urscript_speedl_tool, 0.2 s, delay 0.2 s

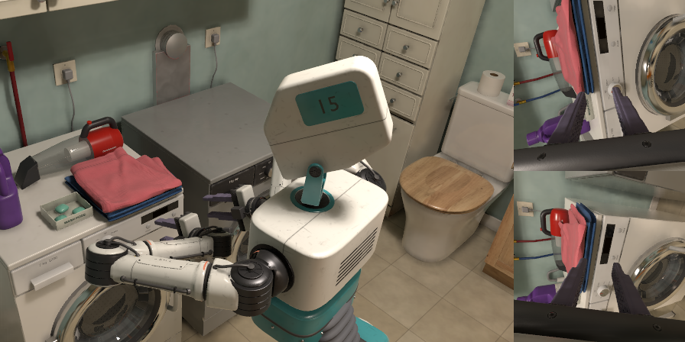R -56 1019 1311, -75 42 52, 30 91 -30, 43. L -182 1019 1185, -64 42 64, 30 91 -30, 45. Base. Camera 1937, 5 56 83, 100 -8 0

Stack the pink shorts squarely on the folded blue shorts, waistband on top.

speedl(in_tool([-0.002, -0.042, -0.003, 0.00, 0.00, 0.00]), a=5) # right
rq_move(21) # right
speedl(in_tool([-0.001, -0.038, -0.017, 0.00, 0.00, 0.00]), a=5) # left
rq_move(20) # left
set_base([0.000, 0.000, 0.00])
